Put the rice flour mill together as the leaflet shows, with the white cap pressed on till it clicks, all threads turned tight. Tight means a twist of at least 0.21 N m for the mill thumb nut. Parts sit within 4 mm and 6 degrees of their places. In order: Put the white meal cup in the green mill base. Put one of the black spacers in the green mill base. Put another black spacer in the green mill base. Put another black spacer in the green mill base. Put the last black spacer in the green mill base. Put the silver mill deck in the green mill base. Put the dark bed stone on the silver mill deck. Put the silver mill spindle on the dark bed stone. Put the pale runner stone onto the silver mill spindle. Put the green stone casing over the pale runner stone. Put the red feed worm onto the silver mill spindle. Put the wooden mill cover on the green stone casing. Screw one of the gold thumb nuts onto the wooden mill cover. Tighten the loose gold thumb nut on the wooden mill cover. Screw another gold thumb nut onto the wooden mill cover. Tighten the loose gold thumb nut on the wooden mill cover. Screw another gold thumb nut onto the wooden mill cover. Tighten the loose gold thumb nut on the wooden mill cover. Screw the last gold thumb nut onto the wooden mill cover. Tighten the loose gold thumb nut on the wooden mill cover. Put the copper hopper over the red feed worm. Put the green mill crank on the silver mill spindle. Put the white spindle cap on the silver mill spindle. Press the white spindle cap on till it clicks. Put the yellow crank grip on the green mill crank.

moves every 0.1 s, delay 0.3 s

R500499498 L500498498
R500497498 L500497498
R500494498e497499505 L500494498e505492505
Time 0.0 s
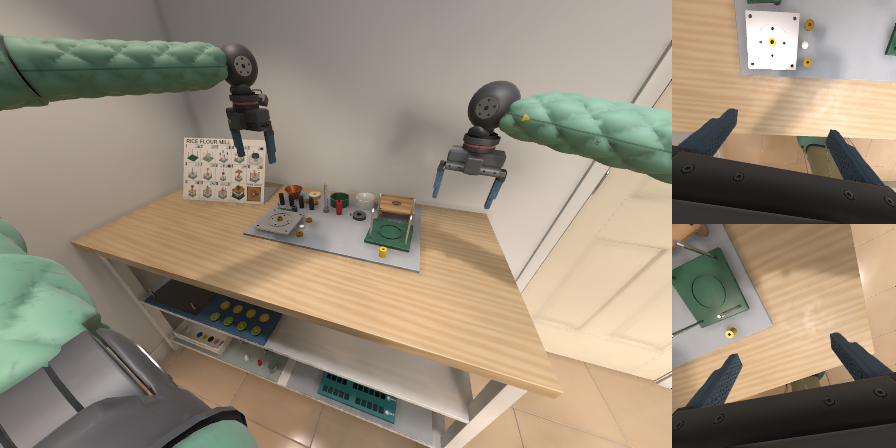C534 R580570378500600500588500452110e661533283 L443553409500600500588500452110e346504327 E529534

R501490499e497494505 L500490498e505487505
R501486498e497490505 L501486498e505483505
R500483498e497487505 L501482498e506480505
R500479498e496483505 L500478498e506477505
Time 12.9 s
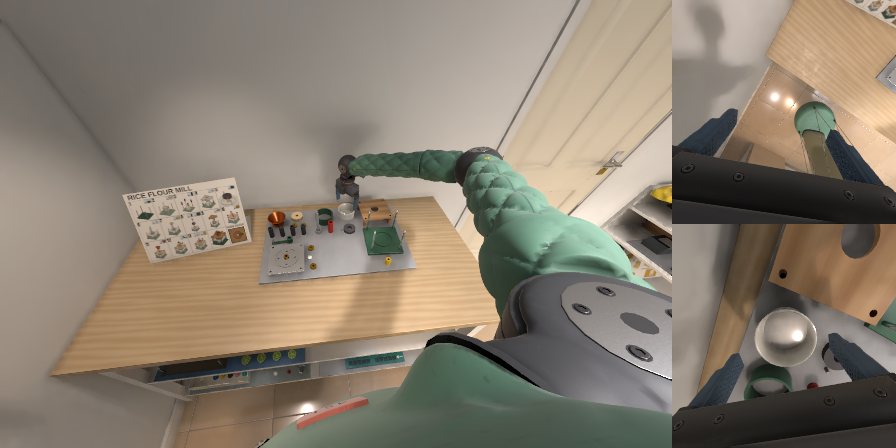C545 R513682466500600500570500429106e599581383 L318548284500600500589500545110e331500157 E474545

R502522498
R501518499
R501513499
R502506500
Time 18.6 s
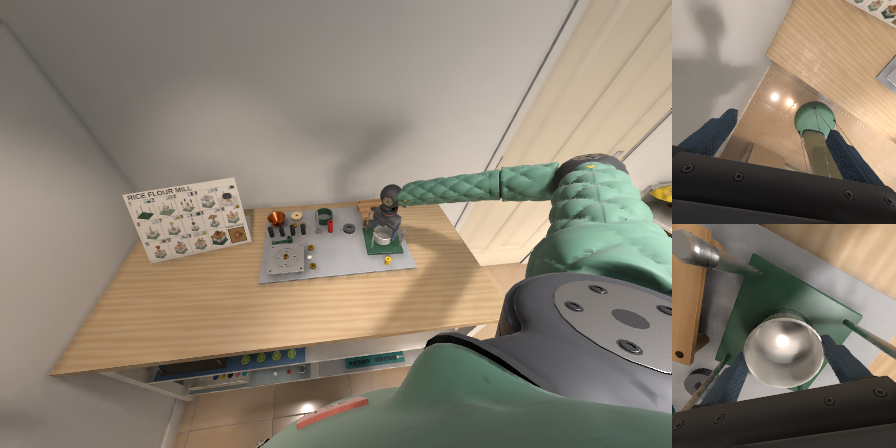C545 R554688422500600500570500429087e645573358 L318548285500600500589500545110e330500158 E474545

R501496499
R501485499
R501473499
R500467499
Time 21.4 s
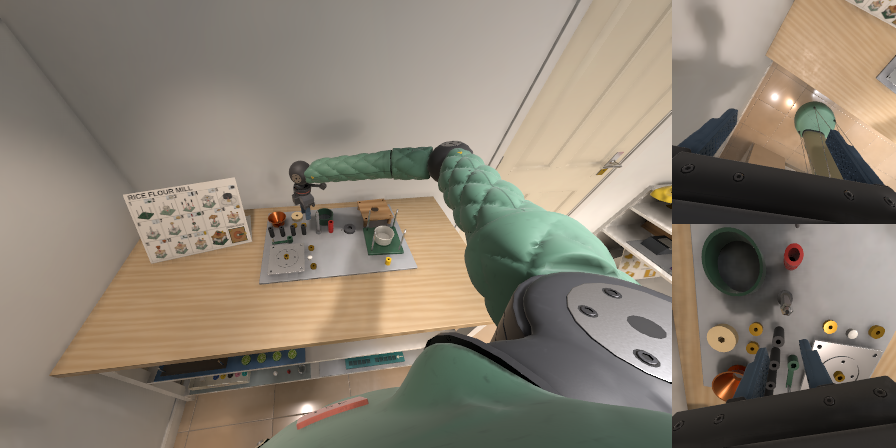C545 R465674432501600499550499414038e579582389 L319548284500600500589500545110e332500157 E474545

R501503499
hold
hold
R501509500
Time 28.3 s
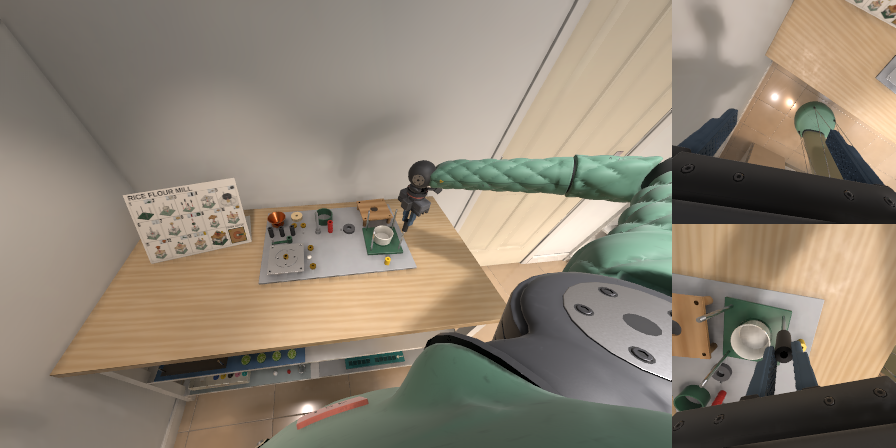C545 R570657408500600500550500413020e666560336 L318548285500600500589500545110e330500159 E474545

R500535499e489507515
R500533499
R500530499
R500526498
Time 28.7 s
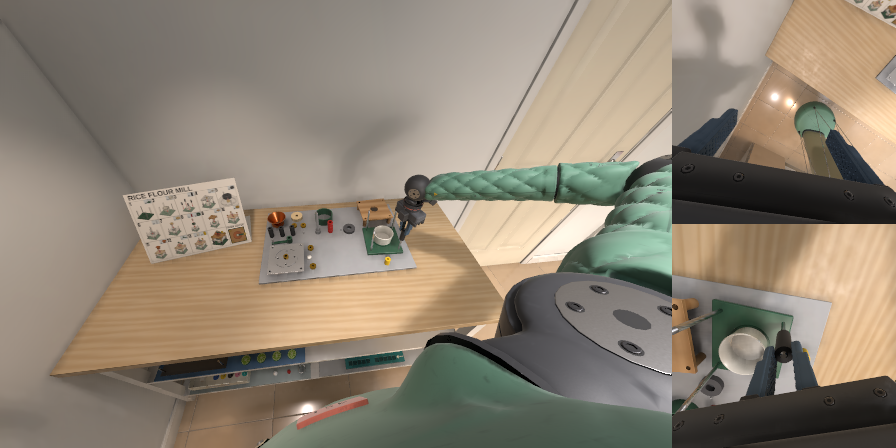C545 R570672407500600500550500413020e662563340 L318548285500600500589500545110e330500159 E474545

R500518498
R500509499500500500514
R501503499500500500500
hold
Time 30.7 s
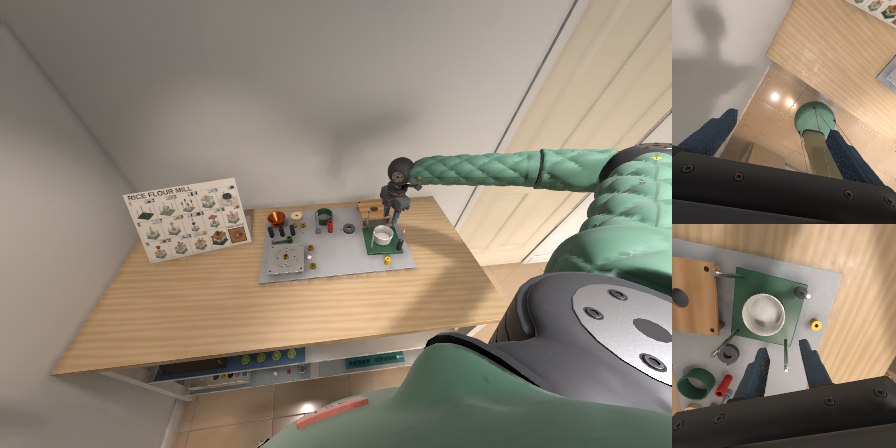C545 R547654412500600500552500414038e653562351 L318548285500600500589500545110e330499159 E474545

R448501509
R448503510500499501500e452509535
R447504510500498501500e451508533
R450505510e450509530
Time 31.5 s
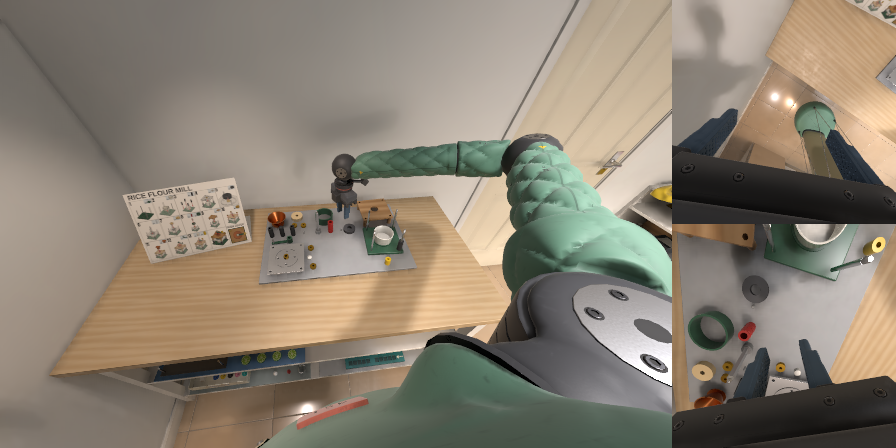C545 R502657421500600500556499417038e617570378 L318548285500600500589500545110e331500158 E474545

R452512510
R452514510500498500500
R452516510e443512513
R452519509501499501500
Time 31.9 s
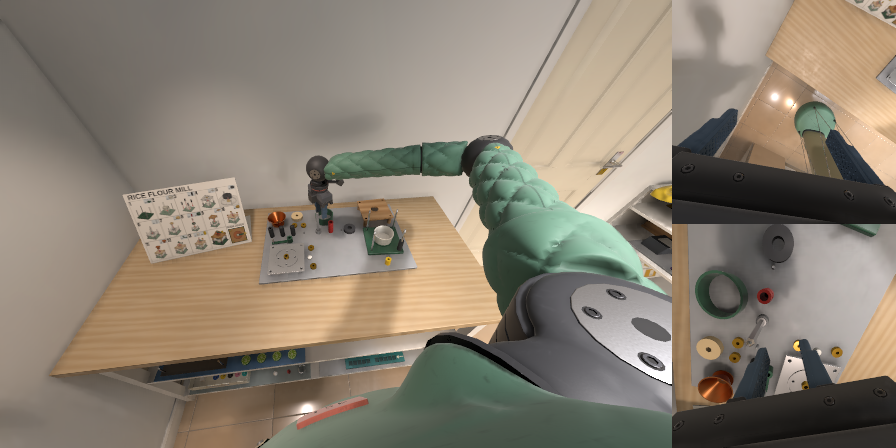C545 R479662425500600500558500418038e596575386 L318548285500600500589500545110e331500158 E474545

R456523509501499501500
R461527507500498500500
R474527505
R486525503
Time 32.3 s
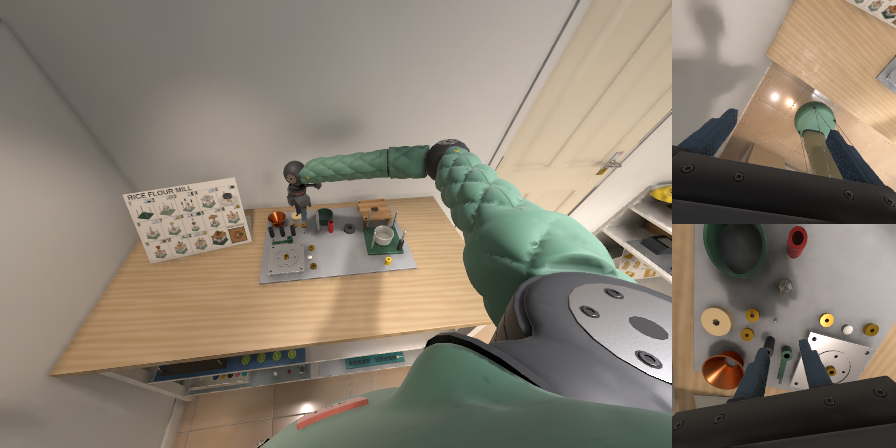C545 R458671429500600500559500420038e574581390 L319548285500600500589500545110e332500157 E474545

R496515501501500501500
hold
hold
hold
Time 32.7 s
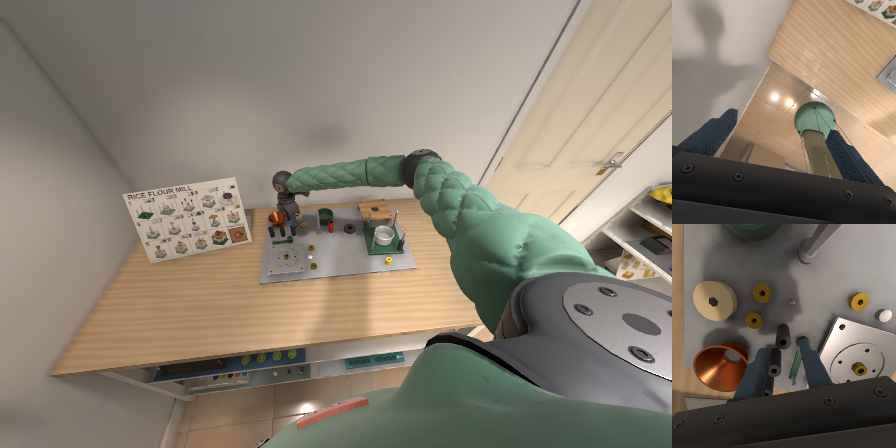C545 R450682431500600500560499420038e564587389 L319548284500600500589500545110e332500157 E474545

hold
R501499500
R502500501
hold
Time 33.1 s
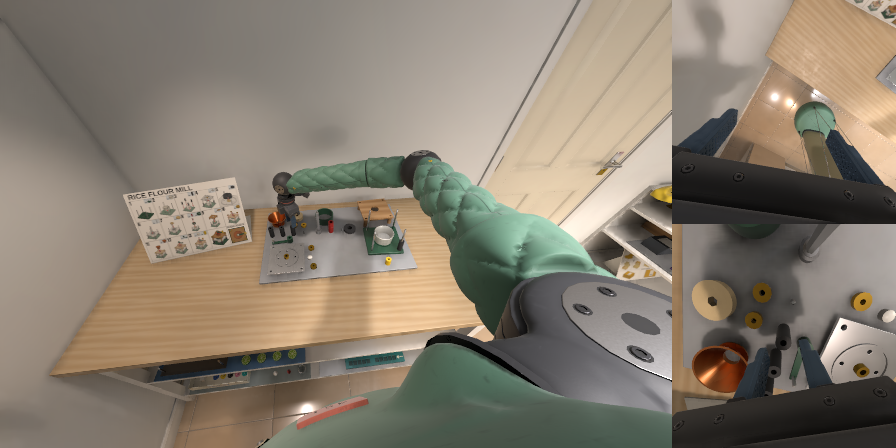C545 R450682431500600500560500420038e564587389 L319548284500600500589500545110e332500157 E474545

hold
R502498500
hold
hold
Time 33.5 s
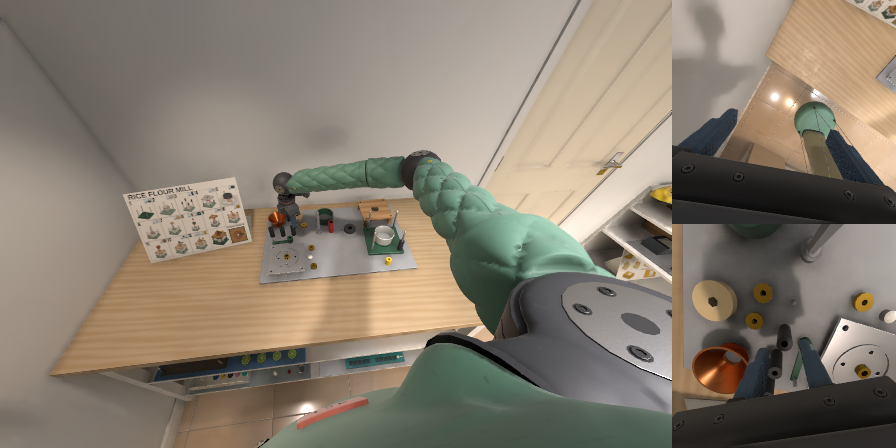C545 R450682431500600500560500420038e564587389 L319548284500600500589500545110e332500157 E474545

R501509499
R502519499
R502517499
R501508500
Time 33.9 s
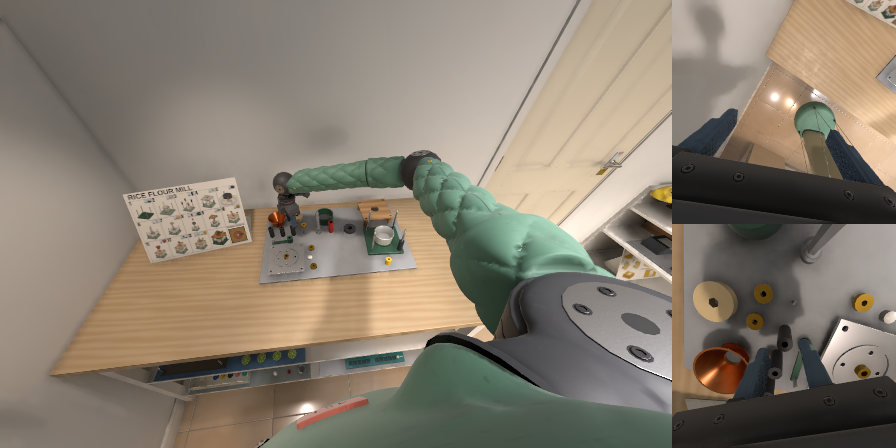C545 R450684432500600500560500420038e563588389 L319548284500600500589500545110e332500157 E474545

R501502499
hold
hold
R501498500500500500462
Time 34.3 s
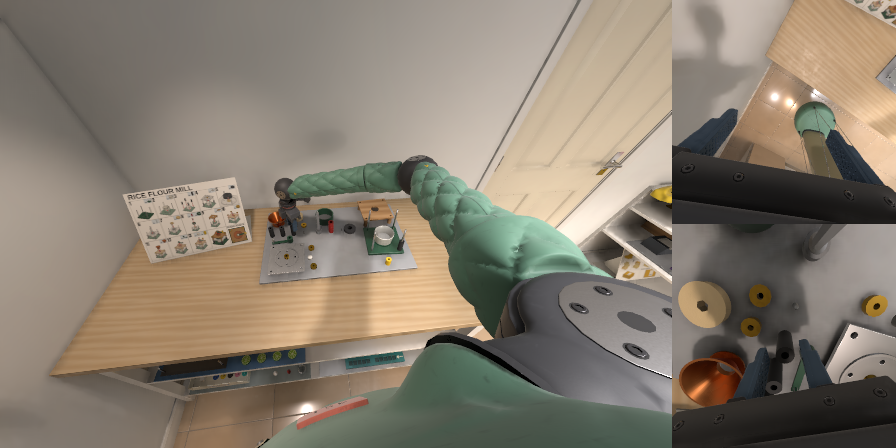C545 R450689431500600500560500420038e563590388 L319548284500600500589500545110e332500157 E474545

R501499500
hold
hold
hold
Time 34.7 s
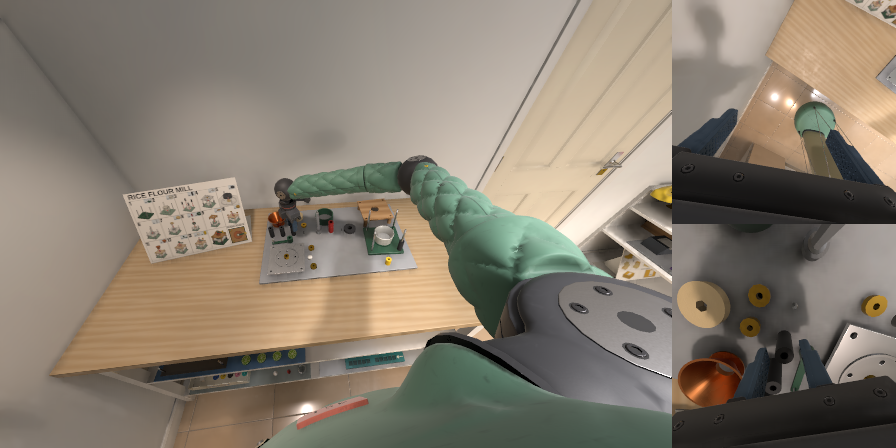C545 R450689431500600500560500420035e562590388 L319548284500600500589500545110e332500157 E474545

hold
R501497499
R501490499
R502482500
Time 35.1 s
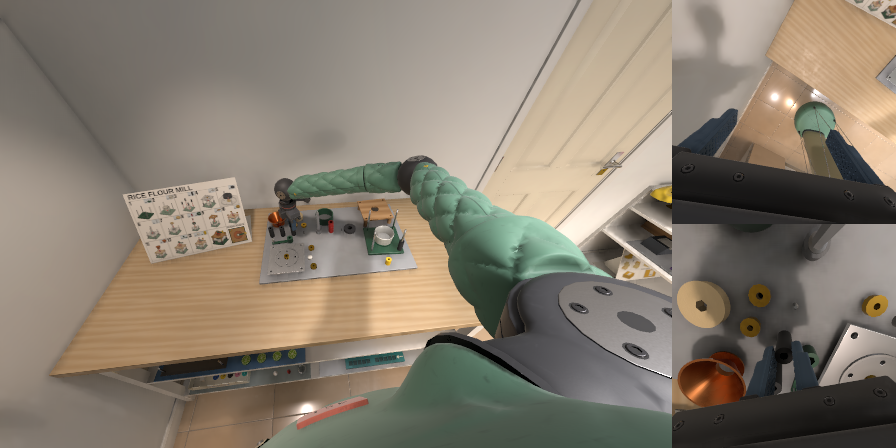C545 R450689431500600500560500420020e562590388 L319548284500600500589500545110e332500157 E474545

R502475500
R503470499
R507461499500498500500
R514454500500495500500
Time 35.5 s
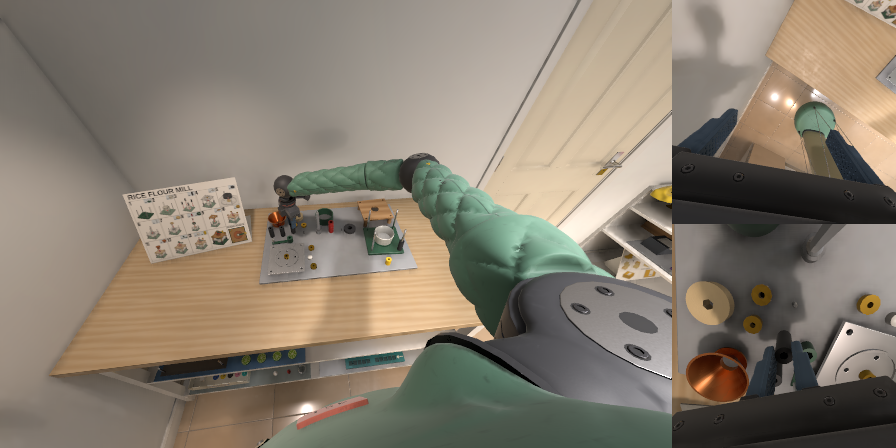C545 R450683431500600500560500420020e564587389 L319548284500600500589500545110e332500157 E474545

R523454501500492500500e517477503
R534458501500490500500e526477501
R541464501500487500500
R547470502499484500500
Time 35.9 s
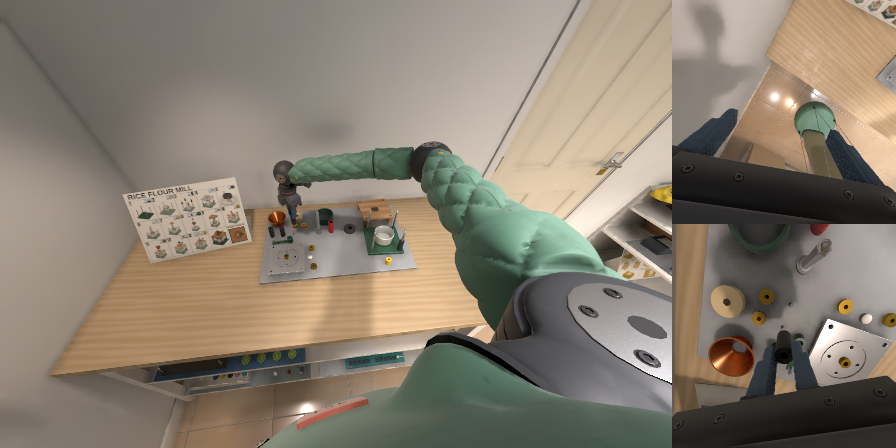C545 R456665432500600501566500425020e573578390 L319548284500600500589500545110e332500157 E474545

R550477502499483500500
R550482502500483500500
R552486502500483500500
R553488502500482500500
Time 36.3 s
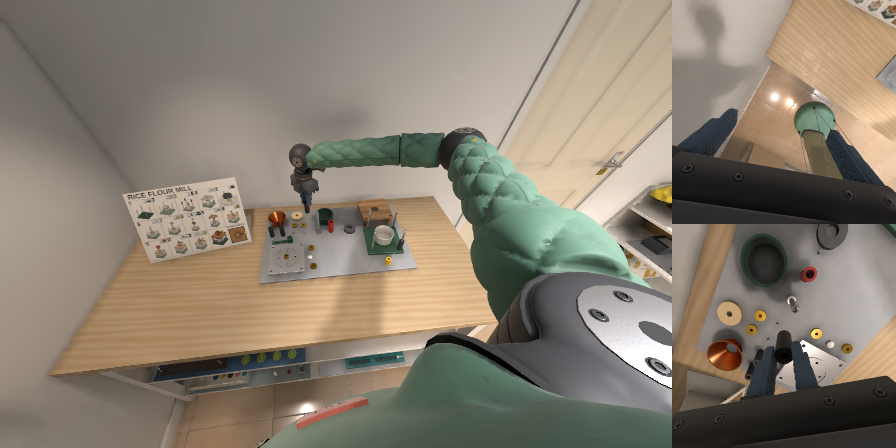C545 R474652433499600500581501441020e591570388 L319548284500600500589500545110e331500157 E474545

R552491502500482499500
R553493502500482499500e532493486
R553495502499482500500e533493484
R554496502499482500500e532495483
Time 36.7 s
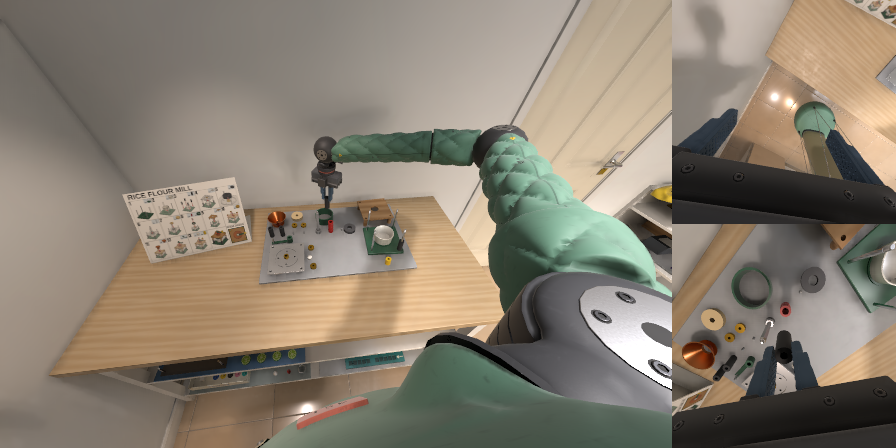C545 R497647434500600501594501466020e610566381 L318548284500600500589500545110e331500157 E474545

R555499502500482500500e531497482
R553500502500482500500
R554501502500482500500
R553502502500482500500
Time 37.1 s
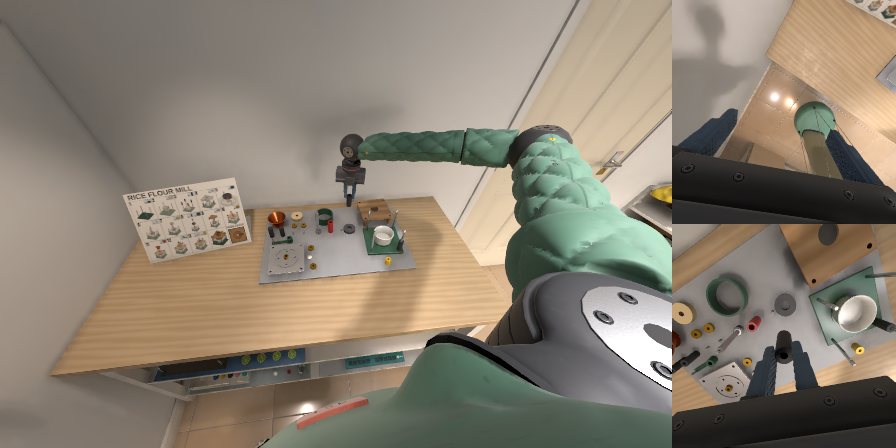C545 R520646435500600500600500493020e627563372 L318548285500600500589500545110e331500158 E474545

R552503502500482499500
R553504502500482499500
R553505502500482500500
R550506501500483500500
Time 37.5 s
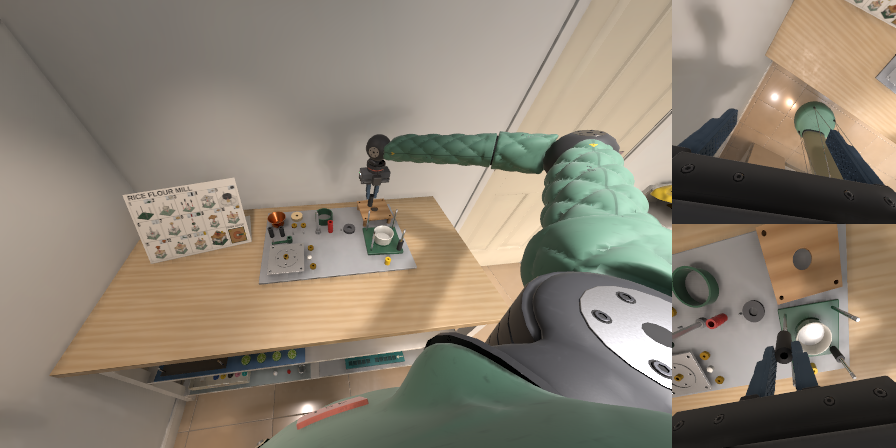C545 R542647437500600500598500520020e641562362 L318548285500600500589500545110e330500158 E474545

R543507501500486500500e513498487
R533506501500489500500e508497492
R517503500501493499500
R504500499501498499500
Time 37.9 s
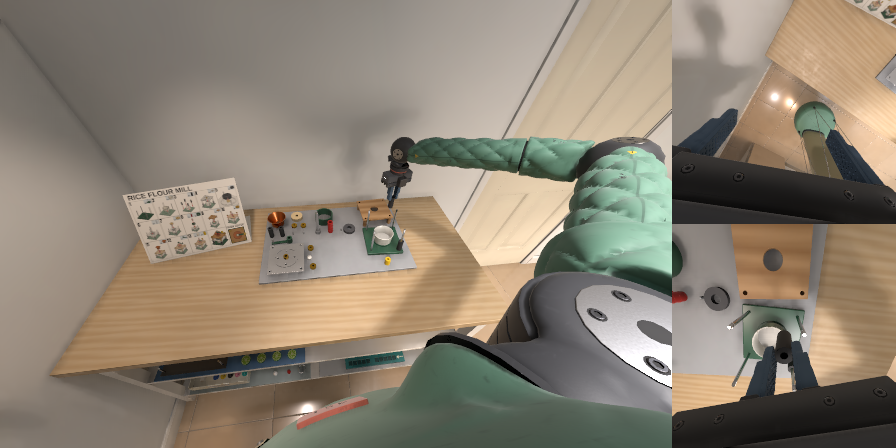C545 R564651438500600500590501544020e652562352 L318548285500600500589500545110e330500158 E474545

R499498499
hold
hold
hold
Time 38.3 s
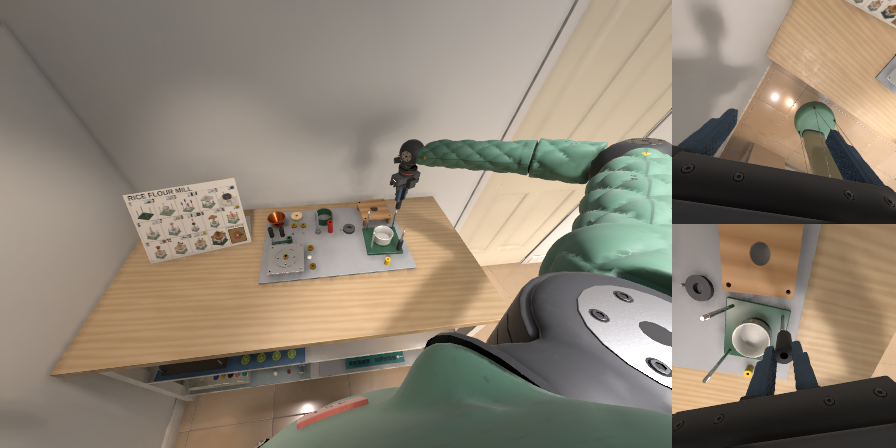C545 R568652439500600500587500550020e653561351 L318548285500600500589500545110e330500158 E474545

R500498497
hold
R499498498
hold
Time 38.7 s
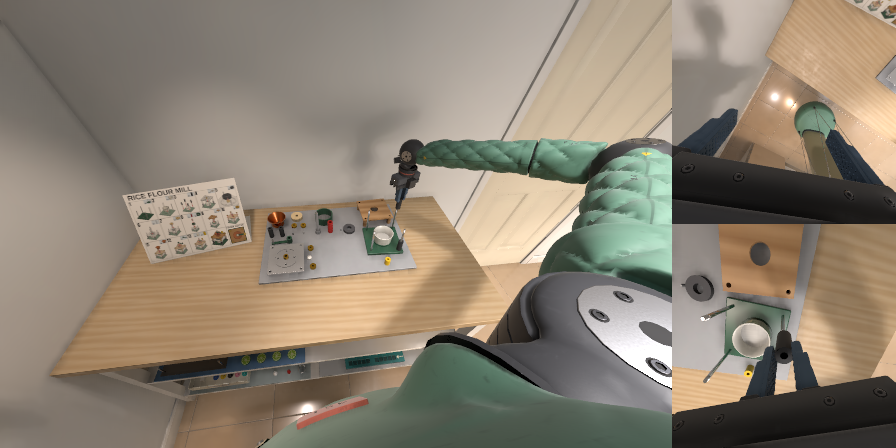C545 R568652438500600500587500549020e653561351 L318548285500600500589500545110e330500158 E474545

R500498499
hold
R500500499
R500503499
R500506499
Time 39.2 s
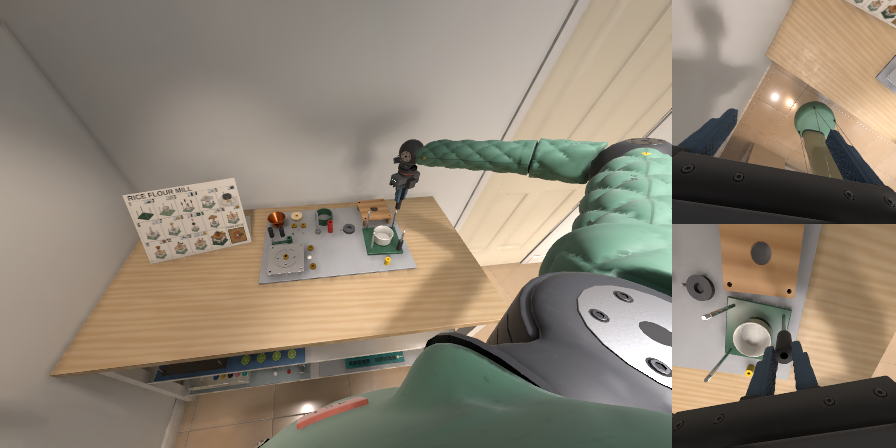C545 R568652438500600500587500549020e653561351 L318548285500600500589500545110e330500158 E474545

R500506500
R500504500
hold
hold
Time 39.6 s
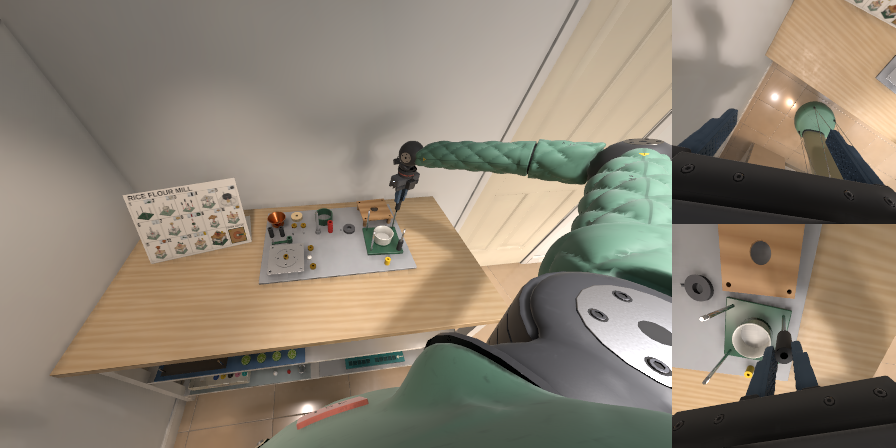C545 R568654438500600500587500549020e653561351 L318548285500600500589500545110e330500158 E474545

hold
R500511498
R500525499
R500533499
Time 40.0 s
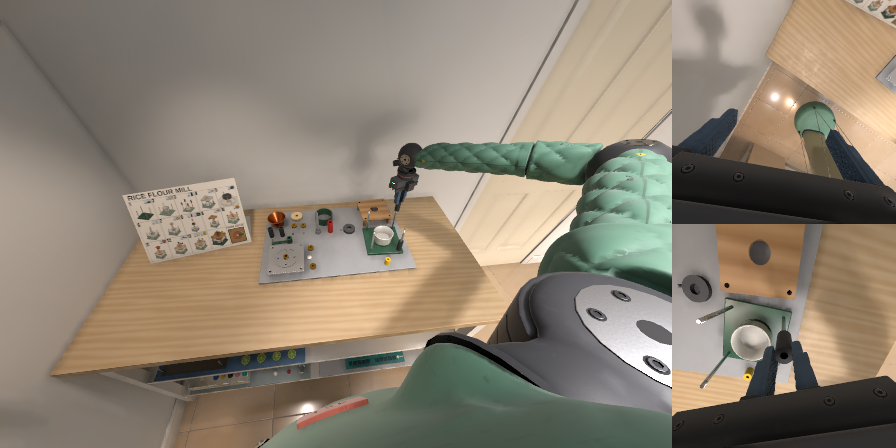C545 R568655438500600500587500549020e653562351 L318548285500600500589500545110e330500158 E474545

R500533499
R501534499
R501532499
R500530498e488509510
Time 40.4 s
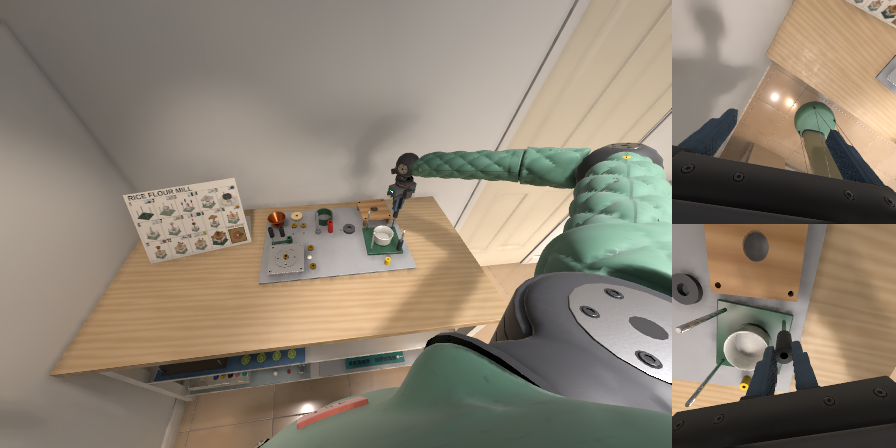C545 R568669438500600500587500549020e650566354 L318548285500600500589500545110e330500158 E474545

R500526498e487509511
R500517499e489508509
R501509499500500500514e492505507
R500503499
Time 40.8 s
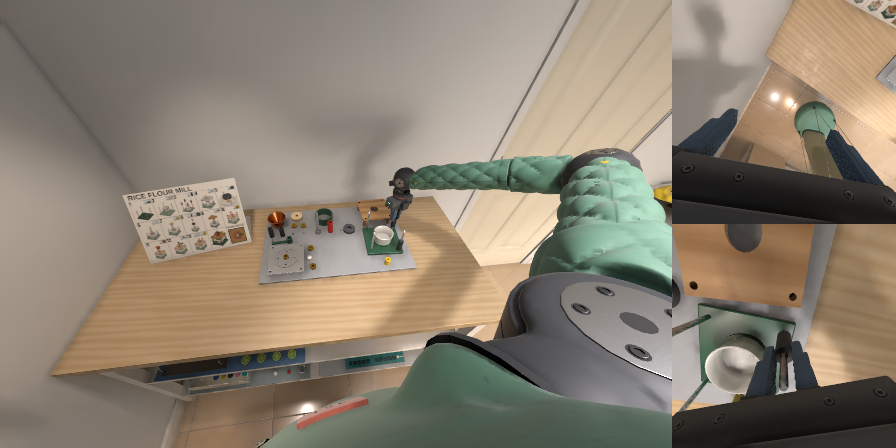C545 R568683438500600500587500549020e646569357 L318548285500600500589500545110e330500158 E474545

hold
hold
R500496499
R500485499
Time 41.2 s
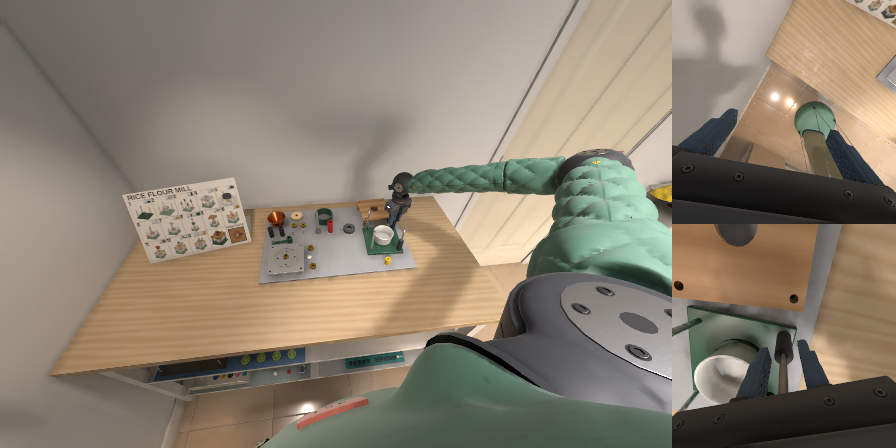C545 R568685438500600500587500549034e646570357 L318548285500600500589500545110e330500158 E474545

R500473499
R501466499
R501464498
R500463498
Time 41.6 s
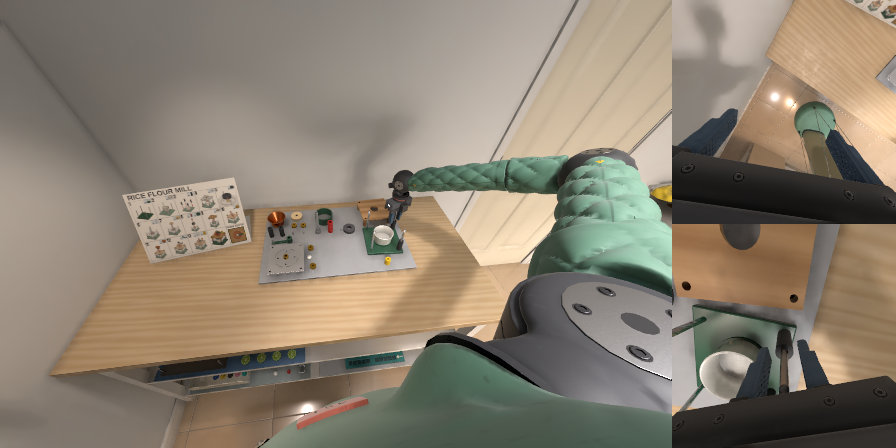C545 R568679438500600500587500550034e647568356 L318548285500600500589500545110e330500158 E474545

R498464499
R488466499500499500500
R476470498500497500500
R462478497500495500500e480497520
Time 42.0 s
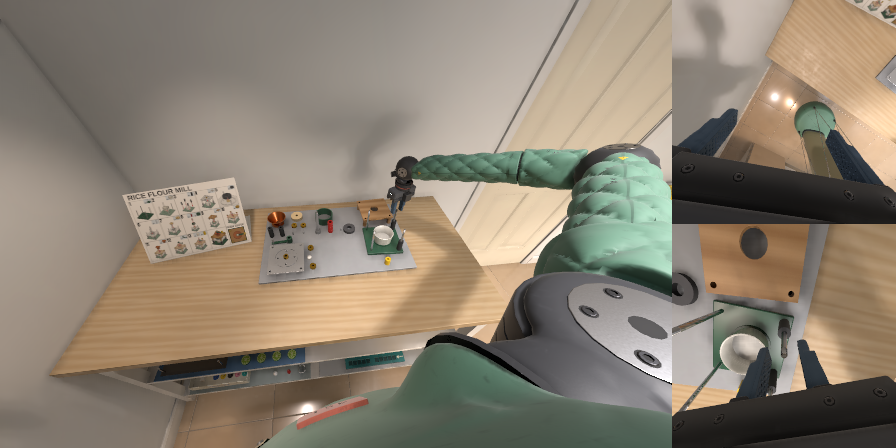C545 R568664438500600500587500549034e651564353 L318548285500600500589500545110e330500158 E474545

R453486497499494500504
R448491496500494500500
R448495495500495500500
R448497495500494500500
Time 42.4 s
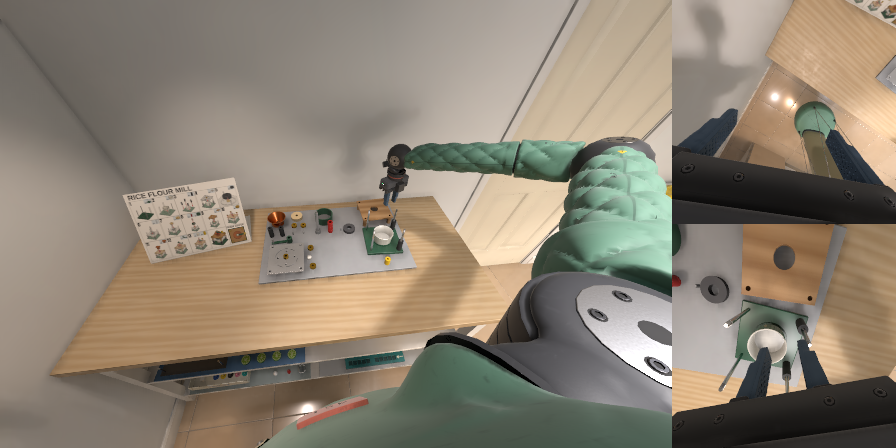C545 R552654438500600500583500555034e645562359 L318548285500600500589500545110e330500159 E474545

R447499495500494500500
R450501496500494501500e462504526
R450501496500494501500
R449502496500494500500
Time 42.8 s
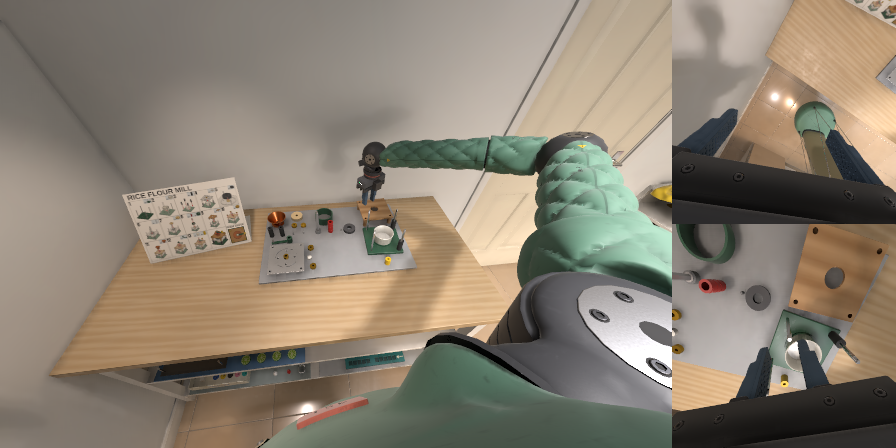C545 R529654436500600500578500562038e632565369 L318548285500600500589500545110e331500158 E474545

R449504496500494500500
R449505497500494500500
R449506496500494500500
R449506496501494501500e452507519
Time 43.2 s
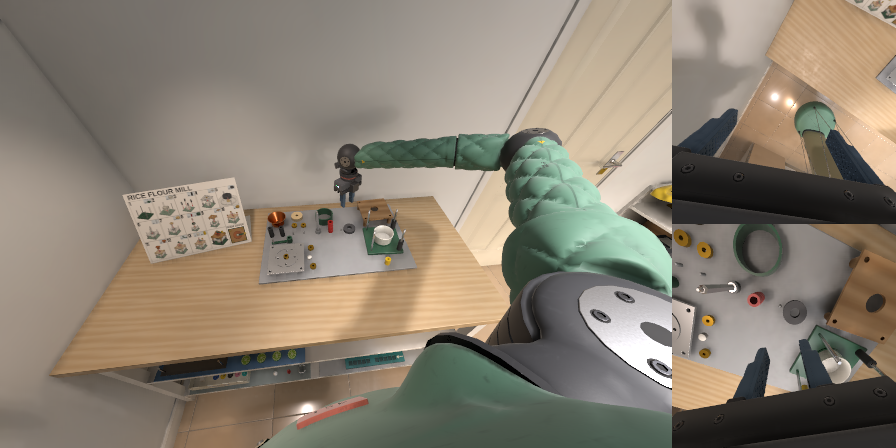C545 R506655434500600500572500569038e616567379 L318548285500600500589500545110e331500158 E474545

R451507496501495501500
R450508496500494500500
R451510496500494500500
R451511497500494501500
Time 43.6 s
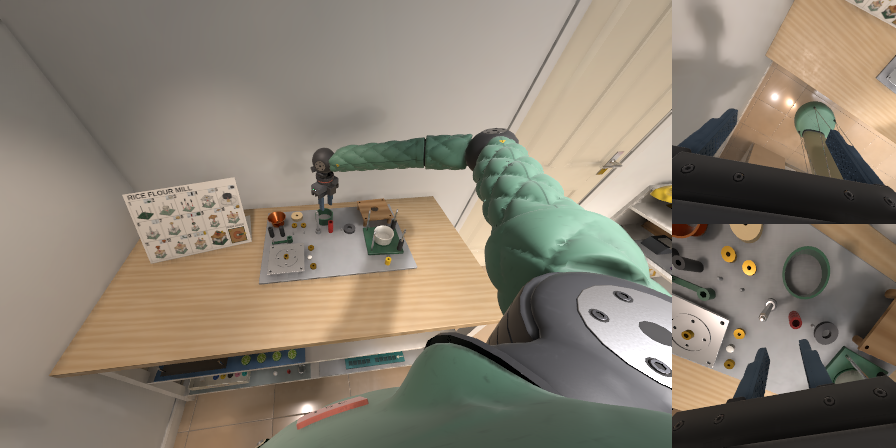C545 R483659433500600500566500575038e597570386 L318548284500600500589500545110e331500157 E474545

R451513497500494501500
R453515497501495500500
R452519496501495500500
R455523496500495501500
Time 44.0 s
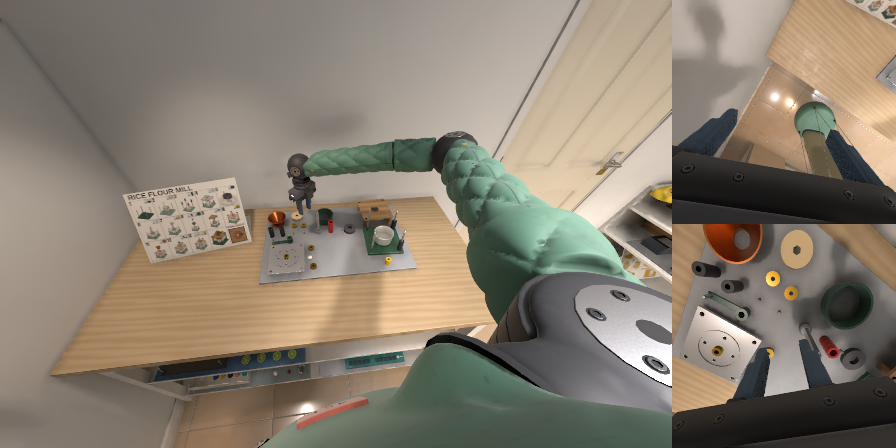C545 R462664431500600499559501581038e578575390 L319548284500600500589500545110e332500157 E474545

R460526497500495501500
R473526498501496500500e458516497
R485525498
R496512500
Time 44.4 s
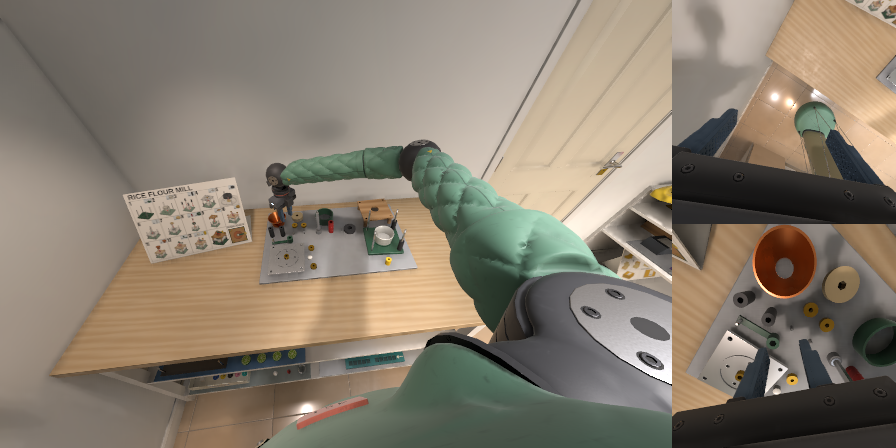C545 R442675430500600499552501585038e558582391 L319548284500600500589500545110e332500157 E474545

R501503499
hold
hold
hold
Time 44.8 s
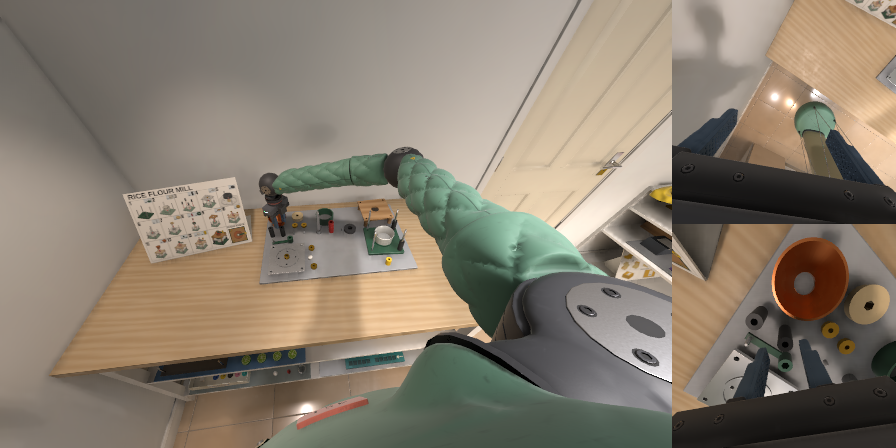C545 R438682429500600500551500586038e552585390 L319548284500600500589500545110e332500157 E474545

hold
R501499500
R502500500
hold
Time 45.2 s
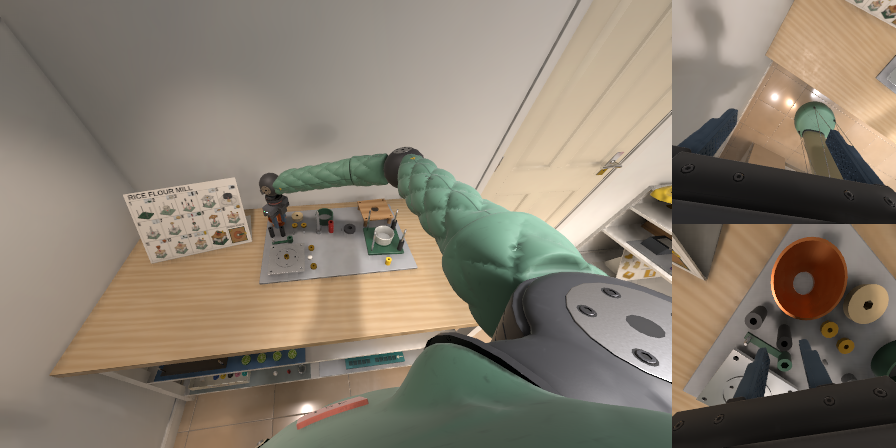C545 R437682430500600500551500586038e552585390 L319548284500600500589500545110e332500157 E474545

hold
hold
hold
R501509499
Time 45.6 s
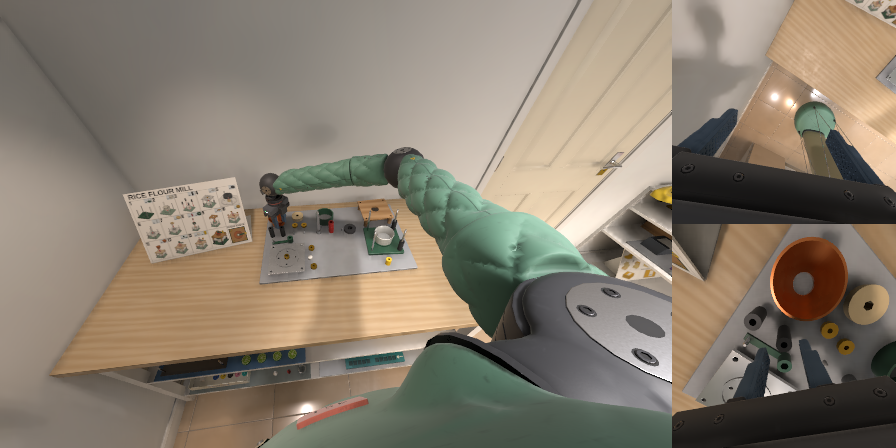C545 R438682430500600500551500586038e552585390 L319548284500600500589500545110e332500157 E474545

R501518499
R502516499
R501508500
hold
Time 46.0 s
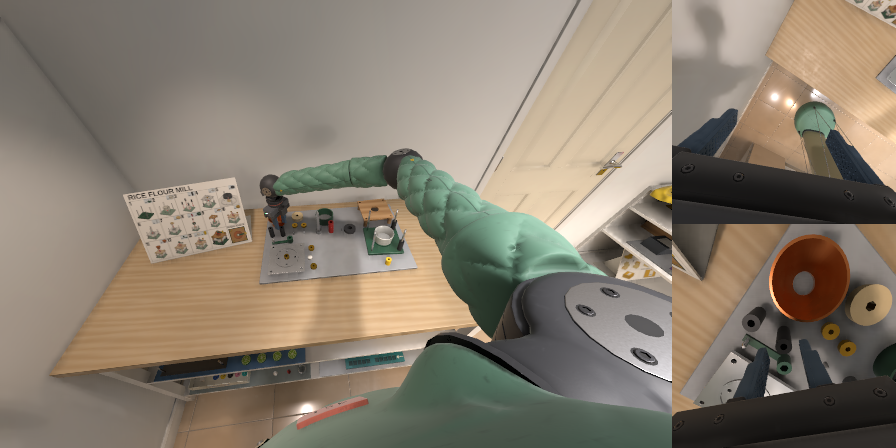C545 R438687430500600500551500586038e551587389 L319548285500600500589500545110e332500157 E474545

hold
R502498499500500500462
hold
hold
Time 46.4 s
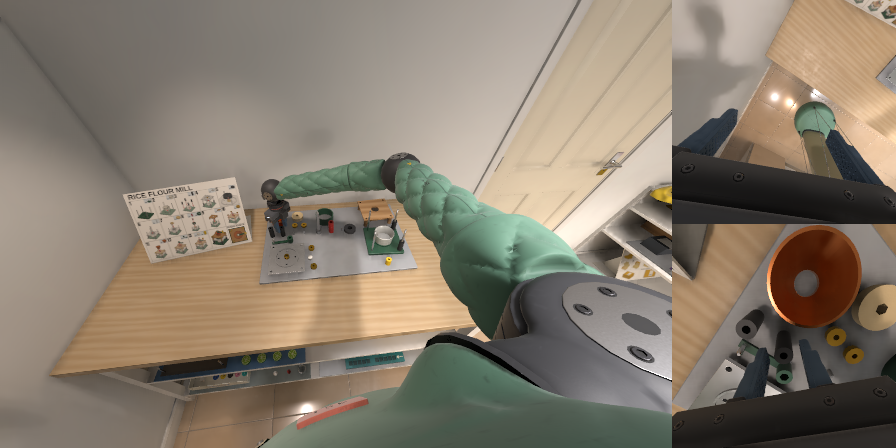C545 R438689430500600500551500586038e550588389 L319548284500600500589500545110e332500157 E474545

hold
hold
hold
R501497499
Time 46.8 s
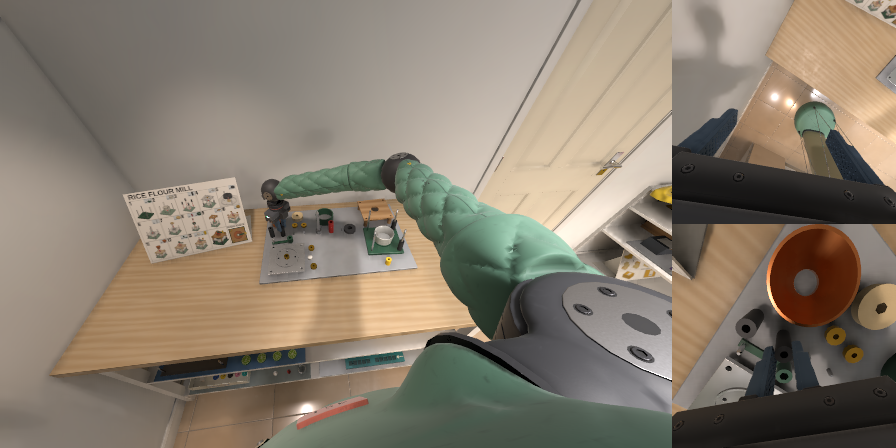C545 R438689430500600500551500586021e550588389 L319548285500600500589500545110e332500157 E474545

R502489499
R504479499
R515468497500502501500
R527462493500504501500
R539463490500505500500
R546468488499506500500
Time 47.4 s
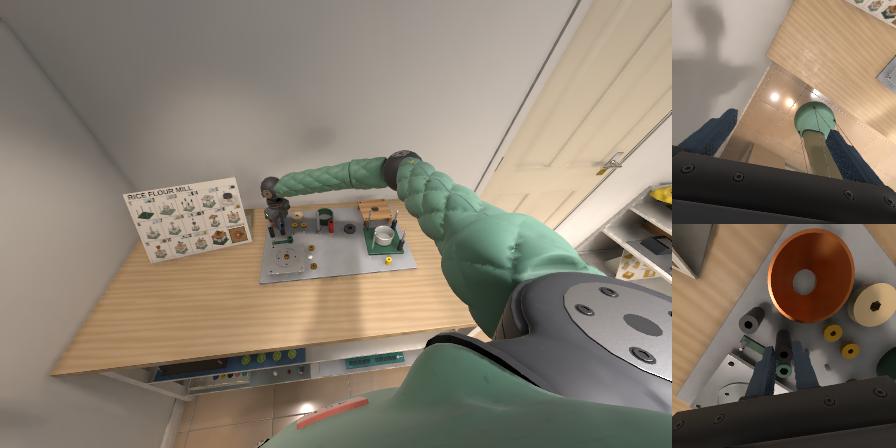C545 R439683429500600500551500586021e555584390 L319548284500600500589500545110e332500157 E474545

R549474488499507500500
R550477488499507500500
R551479487500508500500
R552482487500508500500
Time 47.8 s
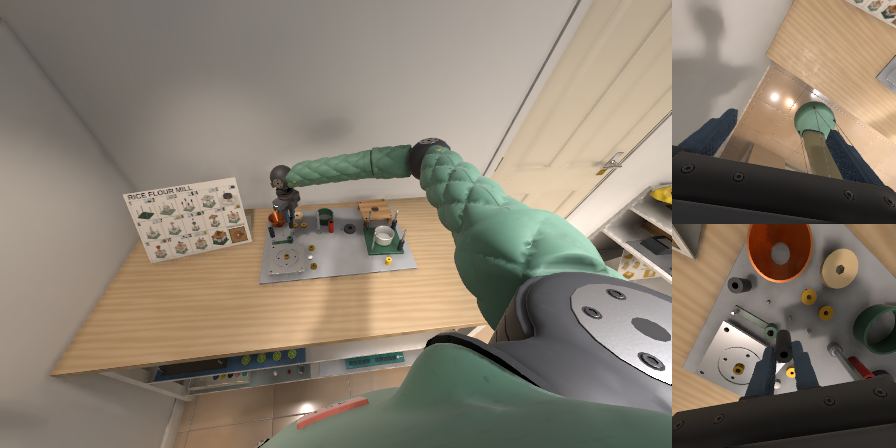C545 R456669425499600500558500581021e576576390 L319548284500600500589500545110e332500157 E474545

R553484487499508499500e542490489
R553485487499507499500e542489487
R554486487500507500500e543491484
R554487486500508500500e544494481
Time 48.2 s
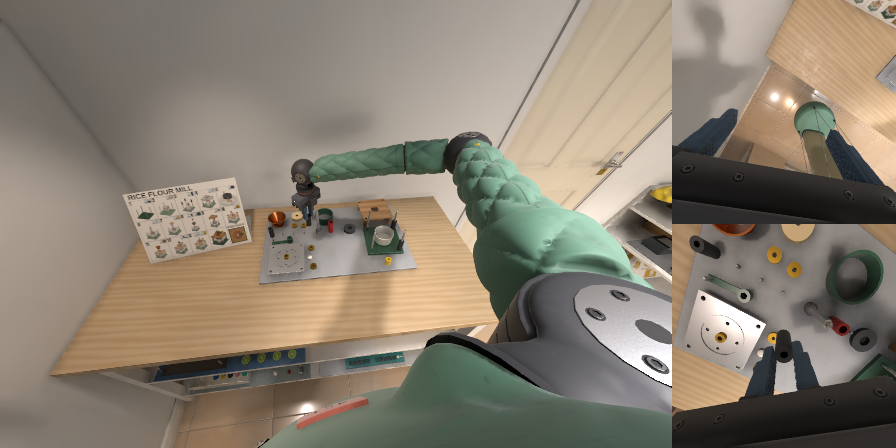C545 R477660420499600501567500574021e598571385 L319548285500600500589500545110e331500157 E474545

R554489486499508500500e541493480
R553490487499507500500
R553491487500507500500
R553492487500508500500
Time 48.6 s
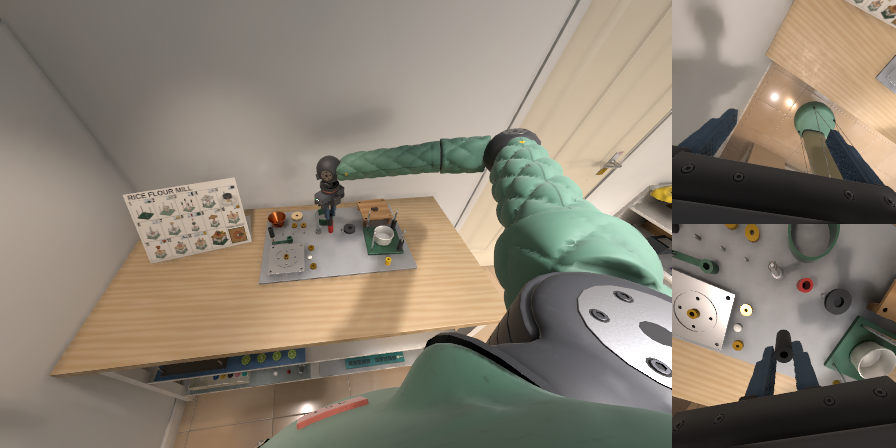C545 R500655414500600501575500566021e620567376 L318548285500600500589500545110e331500158 E474545

R553493487499508500500
R553495487499508499500
R543499489500506499500
R532501491500504500500
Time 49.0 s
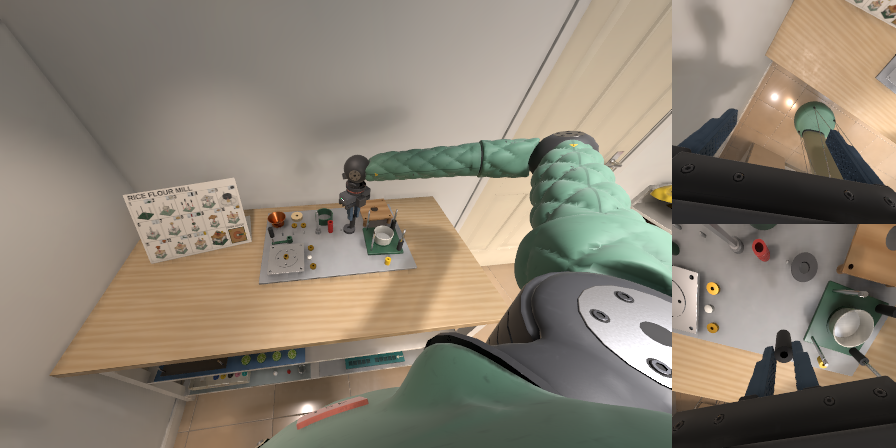C545 R523651409499600500582500557021e641564363 L318548285500600500589500545110e331500158 E474545

R517501495500502500500
R505500499500501500500
hold
hold
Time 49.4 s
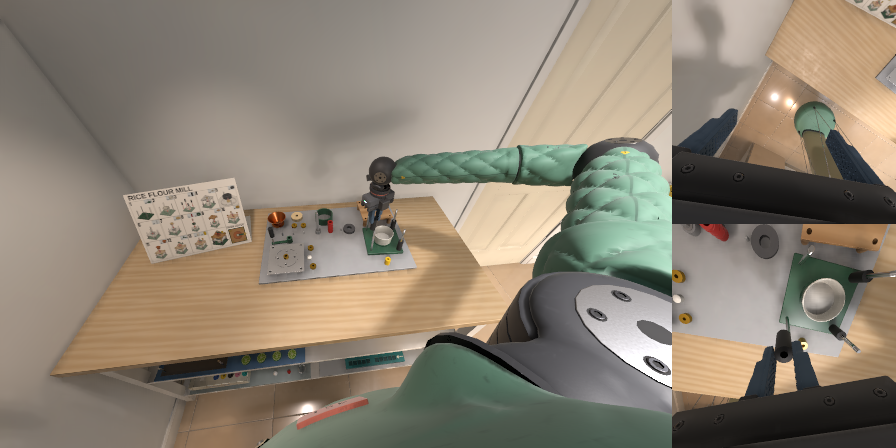C545 R539651405500600500587500550021e650562354 L318548285500600500589500545110e330500159 E474545

hold
R501498498
R501498497
hold
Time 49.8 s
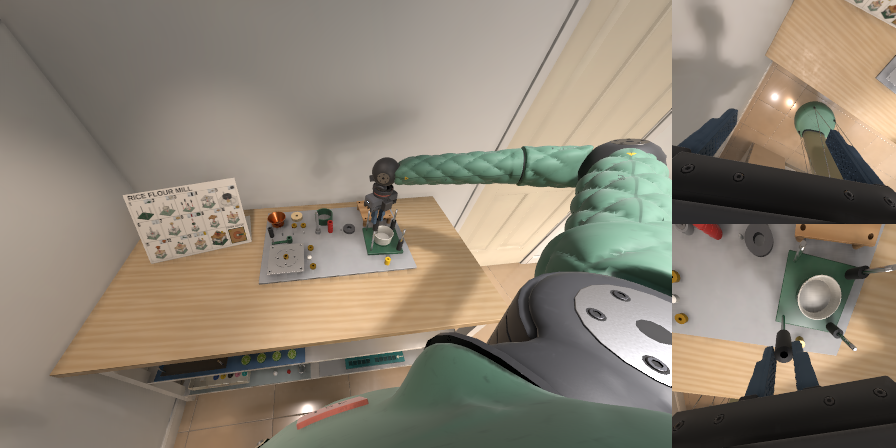C545 R540652405500600500587500549021e651562353 L318548285500600500589500545110e331500158 E474545

hold
hold
R500502500
R500505500
